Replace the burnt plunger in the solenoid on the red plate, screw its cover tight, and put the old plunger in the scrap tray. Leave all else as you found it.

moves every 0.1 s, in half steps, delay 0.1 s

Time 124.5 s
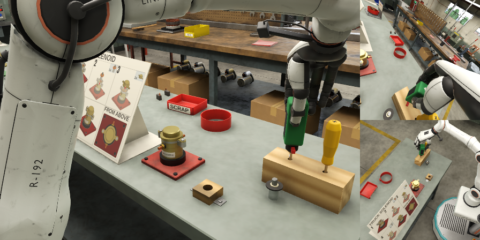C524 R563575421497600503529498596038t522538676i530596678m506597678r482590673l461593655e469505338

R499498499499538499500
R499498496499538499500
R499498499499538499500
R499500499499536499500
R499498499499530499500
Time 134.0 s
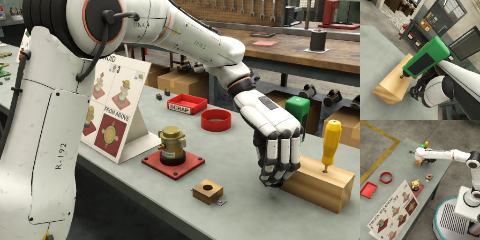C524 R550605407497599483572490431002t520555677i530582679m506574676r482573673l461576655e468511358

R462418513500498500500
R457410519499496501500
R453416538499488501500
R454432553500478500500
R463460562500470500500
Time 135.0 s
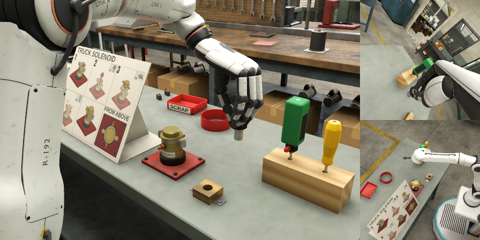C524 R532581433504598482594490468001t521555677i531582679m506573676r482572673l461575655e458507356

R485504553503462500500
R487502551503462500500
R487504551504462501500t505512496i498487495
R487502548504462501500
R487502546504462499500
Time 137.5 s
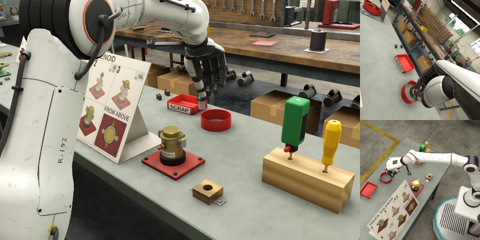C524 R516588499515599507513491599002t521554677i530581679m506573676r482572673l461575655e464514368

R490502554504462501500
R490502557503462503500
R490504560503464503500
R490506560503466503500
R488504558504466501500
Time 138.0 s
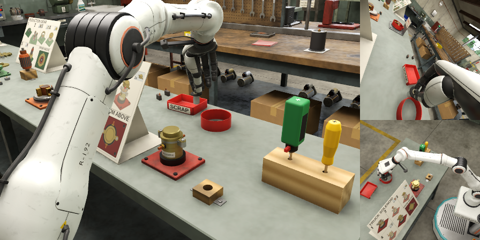C524 R512589515512599512478491597002t521554677i530581679m506573676r482572673l461575655e473529383

R491502550504472501500
R492502537503480503500
R496502521503488503500
R500500508501494501500
hold
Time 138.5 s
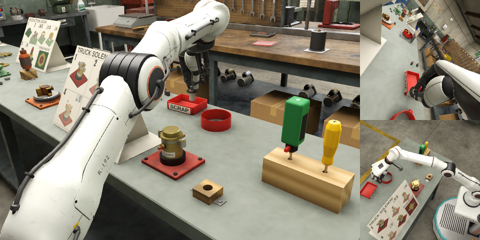C524 R510590525509599514462490592002t521554677i530581679m506573676r482572673l461575655e478545395

R501498499501500501500
hold
hold
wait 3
R499494496
R500494494
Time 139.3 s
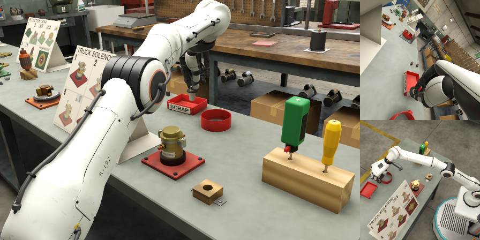C524 R510590525508599515462490592002t521554677i530581679m506573676r482572673l461575655e478546395

hold
hold
hold
B502502500
B510510500
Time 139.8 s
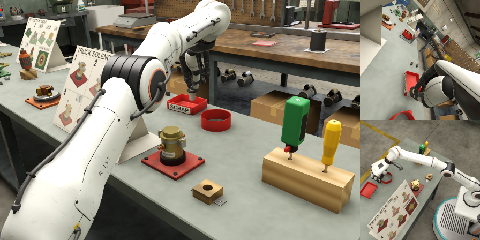C524 R510590525508599515462490592002t521554677i530581679m506573676r482572673l461575655e478545395

B520521501
B529530501
B532533501
B529530500
B520520500
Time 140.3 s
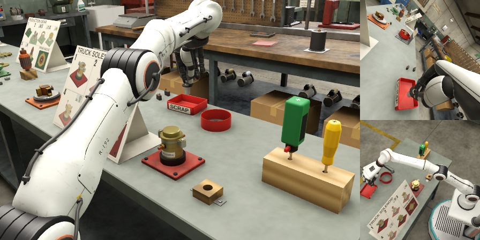C524 R505591545508599514462490592002t521554677i530581679m506573676r482572673l461575655e473546415

hold
hold
hold
hold
hold
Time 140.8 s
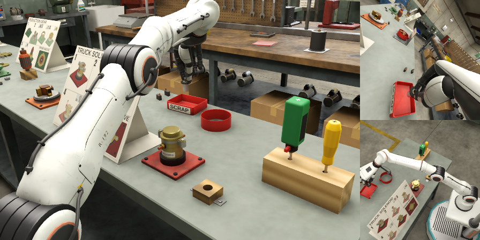C524 R505590547508599515462490592002t521554677i530581679m506573676r482572673l461575655e473545417

hold
hold
R500516497
R499538499
R499556499
R499558499
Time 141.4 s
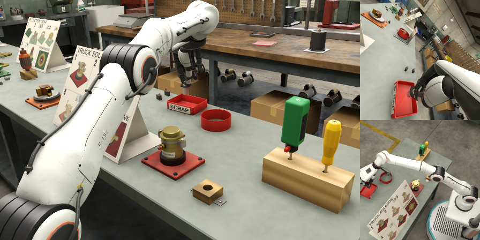C524 R504596548508599514462490592002t521554677i530581679m506573676r482572673l461575655e472544417

R500552497
R500536500
R500522497
R500516497
R500508497
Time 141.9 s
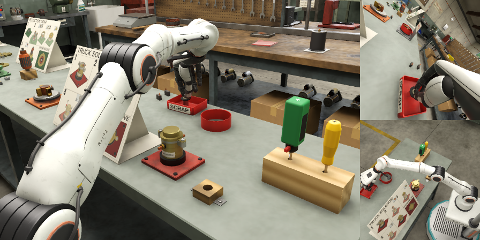C524 R504607548508599515462490592002t521554677i530581679m506573676r482572673l461575655e472544417

R500502497
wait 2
Rt503509498i499491497
Rt501503499i500497499
Rt500499500i500501500m500501500l500501500
Rt500499500i500501500m500502500r500502500l500502500
Rt501498500i500502500m500503500r500503500l500503500
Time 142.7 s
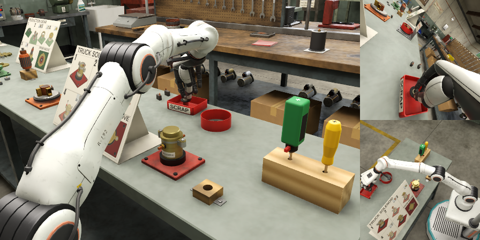C524 R504608548508599515462490592004t520553677i530583679m506574676r482572673l461576655e472544417

Rt501497500i500502500m500503500r500504500l500503500
Rt501494500i500505500m500507501r500507500l500507500
Rt500492500i500509499m500512501r500514500l500510500
Rt500493500m500511501r500513500
Rt500495500i500502499m500507501r500509500l500509500
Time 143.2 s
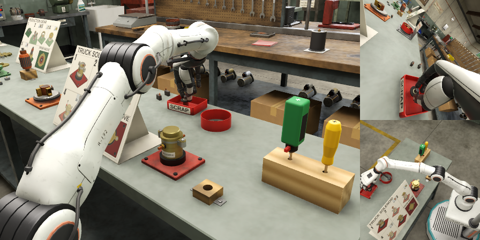C524 R504608548508599515462490592023t521545677i530591678m506586677r482587673l461587655e472544417

Rt500498500i500498500l500506500
hold
R500496497
R500486497t500501500
R500472497t500498500i500502500m500503500r500503500l500503500
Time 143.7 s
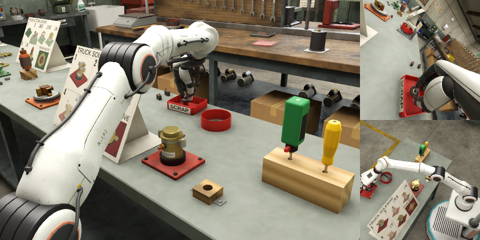C524 R504608548508599515462490592025t521543677i530589678m506589678r482590673l461592655e472544416

R500458494t500492500i500508500m500509500r500508500l500509500
R497448489t500490500i500510500m500510500r500510500l500510500
R494436480m500508500
R492430473
R492434473
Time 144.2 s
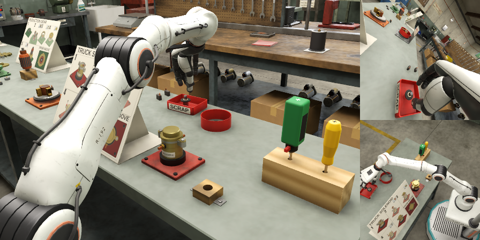C524 R503595546508598515462489592044t521534677i530599678m506599678r482600673l461603655e471540415

R493442476
R494458480
R497472486
R498488493
R499494496
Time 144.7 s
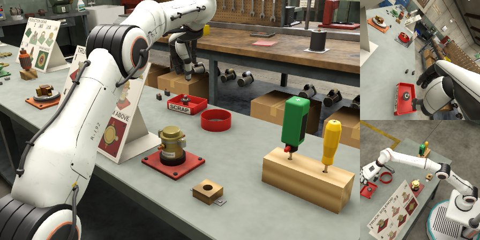C524 R502584541509599515462489592045t521534677i530600678m506600678r482600673l461603655e470534410

hold
R500496497
hold
hold
hold
hold
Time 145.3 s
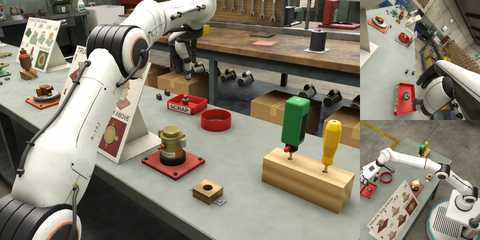C524 R502583541508599515462490592045t521534677i530600678m506600678r482600673l461603655e470534410

hold
hold
hold
hold
hold
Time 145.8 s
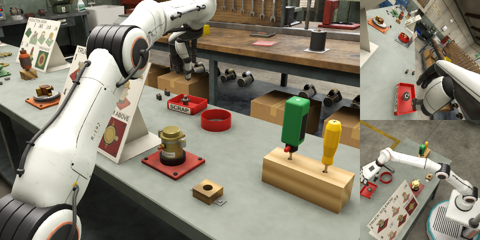C524 R502583541508599515462490592045t521534677i530600678m506600678r482600673l461603655e470534410

done
